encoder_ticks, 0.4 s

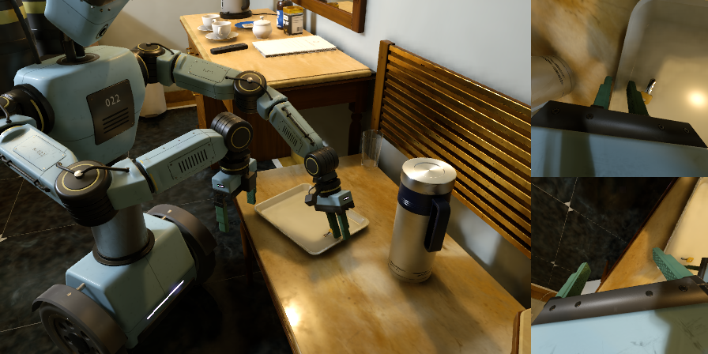R joints 78 13 -75 81 -104 100 -115, 486 -30 186, 0 0 -100, 0 100 0, 110. L joints 80 17 -117 42 108 -38 89, 671 187 29, 40 -18 -90, -82 37 -44, 27. Torso joints 10. Camera 936 -677 770, -42 74 -53, 88 48 -3
2937,2198,1193,2968,869,3184,739,110,2961,2237,716,2523,3275,1620,3057,27,10

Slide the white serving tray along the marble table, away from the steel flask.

2937,2198,1193,2968,869,3184,739,110,2951,2227,722,2501,3277,1620,3046,27,10
